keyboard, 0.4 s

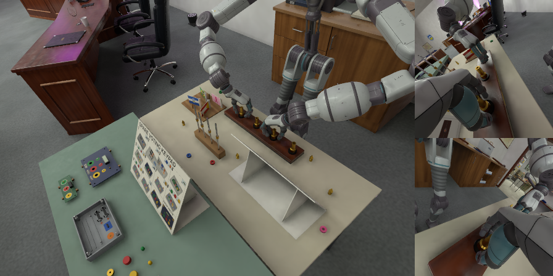R 68 959 1066, -1 100 -1, 88 0 -47, 39, tips 21 28 153, 34 87 155, 9 88 154. L 216 958 864, 1 100 0, 78 0 -63, 40, tips 21 -28 153, 34 -88 155, 9 -88 154. Base. Camera 1017, -10 73 68, 99 14 0

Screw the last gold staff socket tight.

R> a1 q25 L> q24 x1
